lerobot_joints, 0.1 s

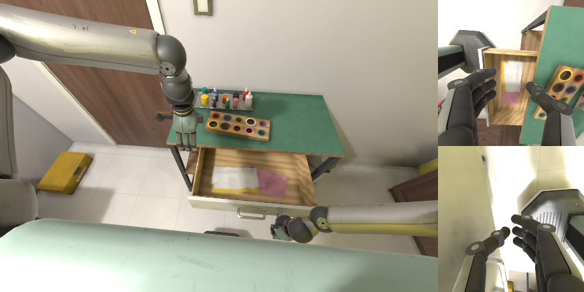R joints 52 56 -122 118 -22 -52 -54, 260 -247 675, 17 0 -98, -98 0 -17, 2, tips 0 -10 145, 23 9 147, 0 9 146, -23 9 146. L joints 111 32 -113 115 -72 11 -10, 471 137 1003, 0 -2 -100, 100 -1 0, 52, tips 0 36 145, 23 -34 147, 0 -34 147, -23 -34 147. Torso joints 777. Base. Head 5 56. Camera 125 5 1491, 56 5 -83, 9 -100 0
{"right_j1.pos": 51.7, "right_j2.pos": 56.0, "right_j3.pos": -121.8, "right_j4.pos": 118.3, "right_j5.pos": -22.2, "right_j6.pos": -51.5, "right_j7.pos": -54.4, "right_grip.pos": 2, "right_thumb_x.pos": 0.0, "right_thumb_y.pos": -10.3, "right_thumb_z.pos": 144.9, "right_index_x.pos": 23.0, "right_index_y.pos": 9.4, "right_index_z.pos": 146.8, "right_middle_x.pos": 0.0, "right_middle_y.pos": 9.4, "right_middle_z.pos": 146.4, "right_ring_x.pos": -23.0, "right_ring_y.pos": 9.3, "right_ring_z.pos": 146.3, "left_j1.pos": 110.8, "left_j2.pos": 32.4, "left_j3.pos": -112.6, "left_j4.pos": 115.0, "left_j5.pos": -71.6, "left_j6.pos": 11.2, "left_j7.pos": -9.5, "left_grip.pos": 41, "left_thumb_x.pos": 0.0, "left_thumb_y.pos": 35.8, "left_thumb_z.pos": 145.1, "left_index_x.pos": 23.0, "left_index_y.pos": -33.8, "left_index_z.pos": 147.0, "left_middle_x.pos": 0.0, "left_middle_y.pos": -34.1, "left_middle_z.pos": 146.7, "left_ring_x.pos": -23.0, "left_ring_y.pos": -34.0, "left_ring_z.pos": 146.8, "t1.pos": 777.0, "forward.pos": 0.0, "left.pos": 0.0, "turn_left.pos": 0.0, "pan.pos": 5.1, "tilt.pos": 56.0}

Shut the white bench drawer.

{"right_j1.pos": 52.0, "right_j2.pos": 55.7, "right_j3.pos": -121.4, "right_j4.pos": 117.6, "right_j5.pos": -21.8, "right_j6.pos": -51.5, "right_j7.pos": -55.0, "right_grip.pos": 1, "right_thumb_x.pos": 0.0, "right_thumb_y.pos": -10.8, "right_thumb_z.pos": 145.1, "right_index_x.pos": 23.0, "right_index_y.pos": 10.0, "right_index_z.pos": 146.4, "right_middle_x.pos": 0.0, "right_middle_y.pos": 9.0, "right_middle_z.pos": 145.9, "right_ring_x.pos": -23.0, "right_ring_y.pos": 9.7, "right_ring_z.pos": 146.5, "left_j1.pos": 110.8, "left_j2.pos": 32.4, "left_j3.pos": -112.6, "left_j4.pos": 115.0, "left_j5.pos": -71.6, "left_j6.pos": 11.2, "left_j7.pos": -9.6, "left_grip.pos": 42, "left_thumb_x.pos": 0.0, "left_thumb_y.pos": 36.0, "left_thumb_z.pos": 145.2, "left_index_x.pos": 23.0, "left_index_y.pos": -33.7, "left_index_z.pos": 147.0, "left_middle_x.pos": 0.0, "left_middle_y.pos": -34.2, "left_middle_z.pos": 146.7, "left_ring_x.pos": -23.0, "left_ring_y.pos": -34.1, "left_ring_z.pos": 146.9, "t1.pos": 777.1, "forward.pos": -0.1, "left.pos": 0.0, "turn_left.pos": 0.0, "pan.pos": 5.0, "tilt.pos": 56.0}
